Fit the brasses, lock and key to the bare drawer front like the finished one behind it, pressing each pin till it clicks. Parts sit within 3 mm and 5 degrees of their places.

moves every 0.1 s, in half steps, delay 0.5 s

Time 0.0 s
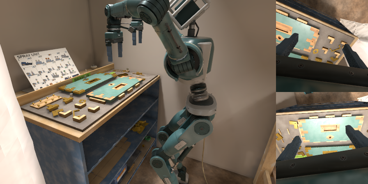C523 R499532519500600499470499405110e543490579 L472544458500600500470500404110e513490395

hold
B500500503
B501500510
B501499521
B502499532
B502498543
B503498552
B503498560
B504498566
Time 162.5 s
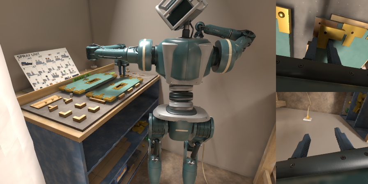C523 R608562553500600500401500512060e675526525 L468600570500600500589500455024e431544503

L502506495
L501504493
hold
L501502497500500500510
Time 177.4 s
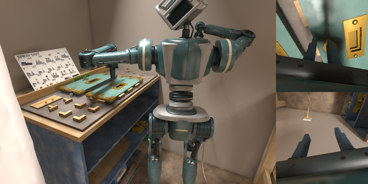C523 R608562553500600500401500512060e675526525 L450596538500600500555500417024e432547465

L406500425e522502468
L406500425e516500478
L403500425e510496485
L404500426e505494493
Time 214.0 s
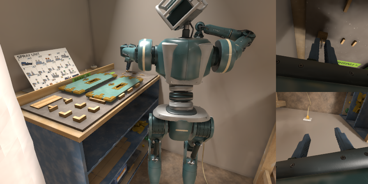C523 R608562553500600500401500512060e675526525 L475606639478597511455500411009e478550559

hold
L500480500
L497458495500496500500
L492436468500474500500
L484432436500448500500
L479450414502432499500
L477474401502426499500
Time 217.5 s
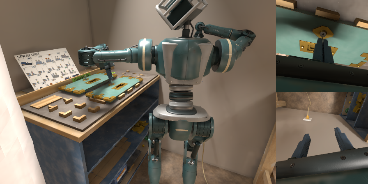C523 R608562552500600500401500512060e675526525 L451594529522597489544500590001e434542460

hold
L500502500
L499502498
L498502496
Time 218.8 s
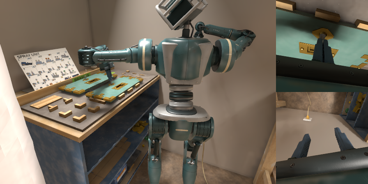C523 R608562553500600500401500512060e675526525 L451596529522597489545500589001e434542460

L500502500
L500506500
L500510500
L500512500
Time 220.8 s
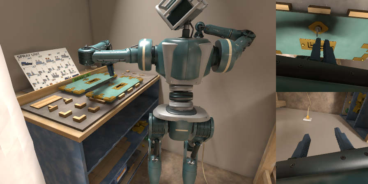C523 R608562552500600500401500512060e675526525 L454588533517598487562500578009e433542465

L545478537509566500540
L546478535509566500535
L551476527511566499500
L556476520510566497500
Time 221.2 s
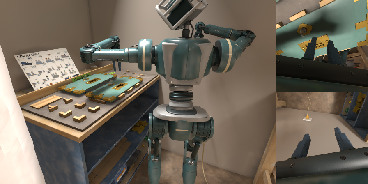C523 R608562552500600500401500512060e675526525 L463582543506599486592500540032e430543482

L563472507509566495500
L564472498507564496500
L562472492507558496500
L552476491505546497500
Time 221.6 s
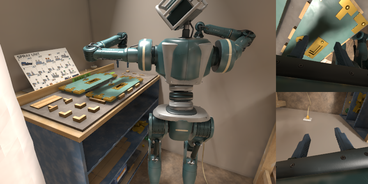C523 R608562552500600500401500512060e675526525 L473578551499600491600500491068e430543496

L531486495503524496500
L512496498501508497500
hold
hold
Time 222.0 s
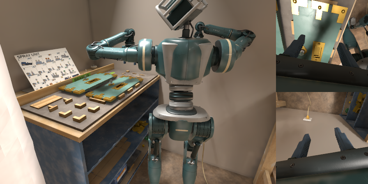C523 R608562553500600500401500512060e675526525 L486572552498600498584500446080e432543507

hold
hold
hold
hold
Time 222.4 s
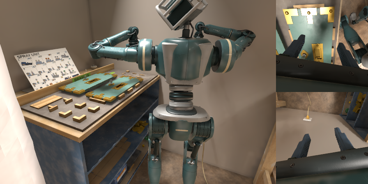C523 R608562553500600500401500512060e675526525 L492569551500600501574501433080e434542512

hold
hold
hold
hold
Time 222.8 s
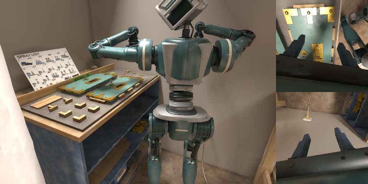C523 R608562553500600500401500512060e675526525 L492569551500600500574500433080e434542512

hold
hold
hold
hold
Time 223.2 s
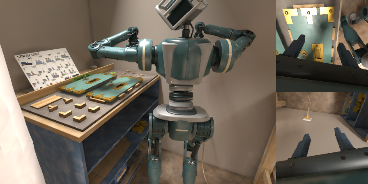C523 R608562553500600500401500512060e675526525 L492569551500600500574500433080e434542512

done
